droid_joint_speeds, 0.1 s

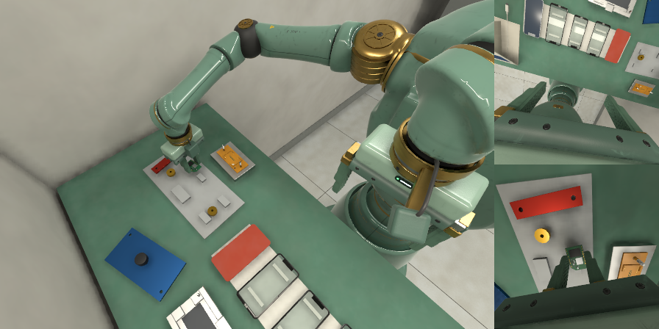R joints 77 76 -77 86 116 -95 121, 472 -508 42, 0 4 -100, -99 -14 -1, 30. L joints 136 3 -94 87 161 -110 118, 409 -52 326, 0 0 -100, 0 -100 0, 110. Torso joints 260. Base. Camera 629 -62 657, -37 -44 -82, -72 69 -5

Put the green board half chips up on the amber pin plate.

[0.00, 0.02, 0.00, 0.06, -0.06, 0.00, 0.05, 0.74, 0.00, 0.00, 0.00, 0.00, 0.00, 0.00, 0.00, 0.00, 0.000, 0.000, 0.000, 0.00]
